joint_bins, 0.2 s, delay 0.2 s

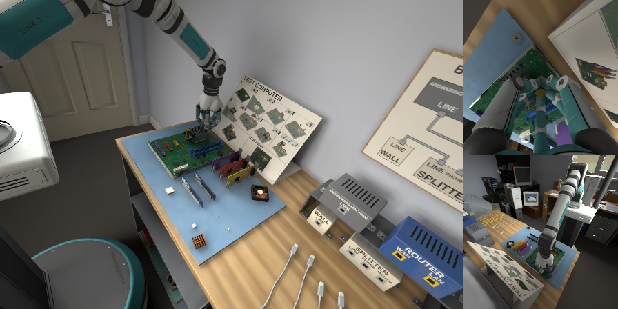R joints -8 51 77 0 52 103, 694 89 76, -1 0 -100, -9 -100 0, 13, tips 0 -14 146, 14 -4 146, 9 12 146, -8 11 146, -13 -4 146. Torso joints 672. Base. Camera 206 -556 581, 57 54 -62, 77 -62 17

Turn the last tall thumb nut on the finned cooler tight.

128 128 127 129 129 208 1 128 128 128 128 128 128 128 128 128 128 128 128 128 128 128 128 128 128 128
